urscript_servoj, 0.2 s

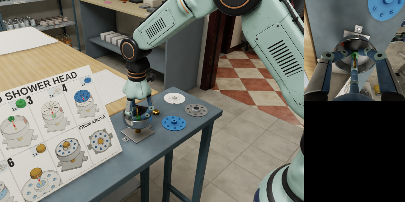R joints 32 30 95 6 49 -155, 437 -279 75, 1 0 -100, -49 87 0, 21, tips 0 -17 146, 16 10 146, -16 9 146. Torso joints 278. Base. Camera 351 447 590, 4 -85 -53, -100 -6 1
servoj([0.5586, 0.5159, 1.6507, 0.0967, 0.8569, -2.6969])
rq_move(218)
set_thumb([0.000, -0.017, 0.146])
set_index([0.016, 0.010, 0.146])
set_middle([-0.016, 0.009, 0.146])
set_torso([0.278])
set_base([0.000, 0.000, 0.0000])

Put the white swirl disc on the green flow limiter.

servoj([0.5595, 0.5062, 1.6476, 0.0959, 0.8692, -2.6962])
rq_move(219)
set_index([0.015, 0.010, 0.146])
set_base([0.000, 0.000, 0.0001])
